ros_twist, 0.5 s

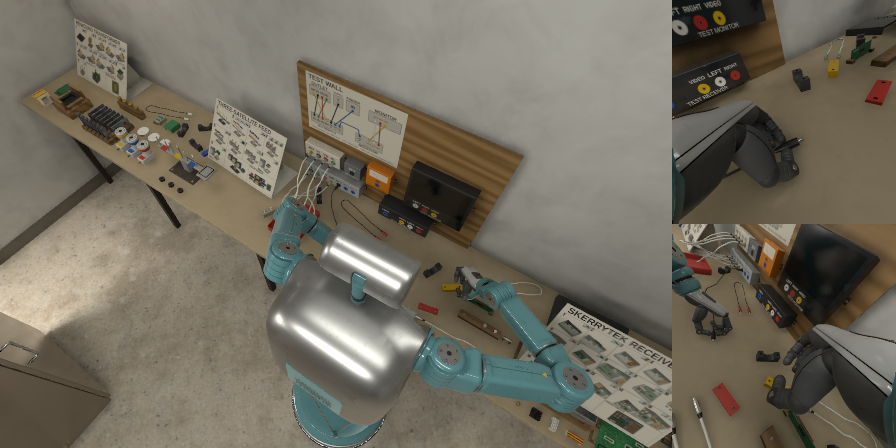R 408 -200 181, -14 22 -97, 85 53 0, 10, tips 18 29 106, 18 65 108, 6 43 74. L 385 40 -3, -13 -44 -89, -96 27 0, 4, tips 17 -33 106, 18 -61 108, 6 -44 74. Base. Camera -271 -143 1418, 45 29 -84, 55 -83 1

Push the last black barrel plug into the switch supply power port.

right_twist: {linear: {x: 0.000, y: 0.000, z: 0.000}, angular: {x: 0.00, y: 0.00, z: 0.00}}
right_gripper: {position: 0.010}
right_thumb: {thumb_x: 0.000, thumb_y: 0.000, thumb_z: 0.000}
right_index: {index_x: 0.000, index_y: 0.000, index_z: 0.000}
right_middle: {middle_x: 0.000, middle_y: 0.000, middle_z: 0.000}
left_twist: {linear: {x: 0.000, y: 0.000, z: -0.004}, angular: {x: 0.00, y: 0.00, z: 0.00}}
left_gripper: {position: 0.000}
left_thumb: {thumb_x: 0.003, thumb_y: -0.016, thumb_z: -0.009}
left_index: {index_x: 0.004, index_y: 0.019, index_z: -0.010}
left_middle: {middle_x: 0.000, middle_y: 0.000, middle_z: -0.004}
cmd_vel: {linear: {x: 0.000, y: 0.000}, angular: {z: 0.000}}
